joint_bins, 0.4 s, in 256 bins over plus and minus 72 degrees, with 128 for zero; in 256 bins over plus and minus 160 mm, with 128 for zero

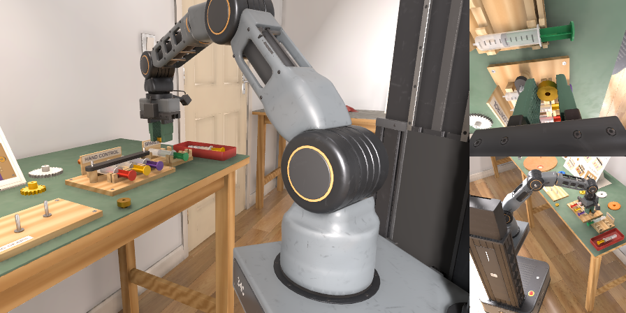R joints 68 37 72 0 71 -116, 267 -507 95, -1 0 -100, -75 66 1, 25. Torso joints 368. Base. Camera 325 390 259, -28 -93 -24, -96 28 1

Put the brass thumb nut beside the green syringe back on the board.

122 141 107 128 136 61 43 128 128 128 128
